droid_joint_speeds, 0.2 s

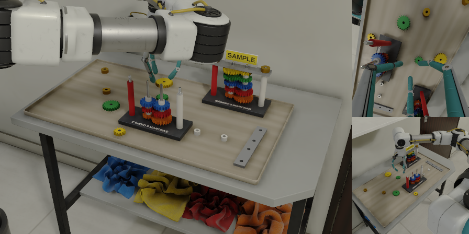R joints 82 42 -81 105 81 -93 66, 598 -171 112, -2 0 -100, 100 -7 -1, 50, tips 0 -31 200, 27 16 199, -27 16 199. Torso joints 289. Base. Camera -379 -822 739, 71 43 -55, 52 -85 0

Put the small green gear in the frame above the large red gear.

[-0.16, -0.22, -0.08, -0.40, -0.18, 0.19, -0.12, 0.72, 0.000, 0.000, 0.000, 0.000, 0.000, 0.000, 0.000, 0.000, 0.000, 0.000, 0.000, 0.000, 0.00]
